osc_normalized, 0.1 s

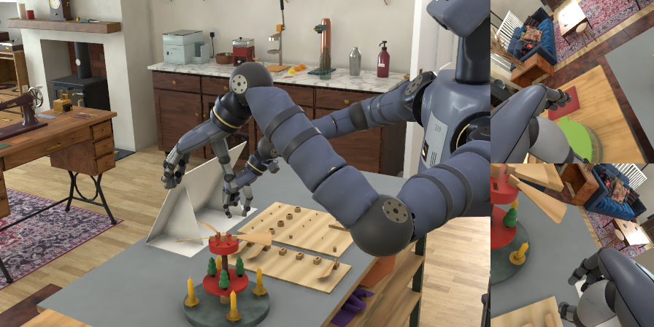R 575 -360 183, 3 0 -100, 97 25 3, 16, tips 15 25 124, 15 69 126, 6 43 74, -9 40 66, -21 39 60. L 610 225 522, 0 0 -100, -94 34 0, 96, tips 15 12 123, 21 -106 124, 4 -106 125, -13 -107 122, -28 -104 102. Base. Camera 511 1235 930, 2 -94 -35, -100 -1 -3

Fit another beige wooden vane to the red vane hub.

[-0.026, -0.099, -0.067, -0.003, 0.011, -0.173, 0.67, 0.000, 0.000, 0.000, 0.000, 0.000, 0.000, 0.000, 0.000, 0.000, 0.000, 0.000, 0.000, 0.000, 0.000, 0.000, 0.000, 0.000, 0.000, 0.000, 0.000, 0.000, -1.00, 0.000, 0.000, 0.000, 0.000, 0.000, 0.000, 0.000, 0.000, 0.000, 0.000, 0.000, 0.000, 0.000, 0.000, 0.000, 0.000, 0.000, 0.000]
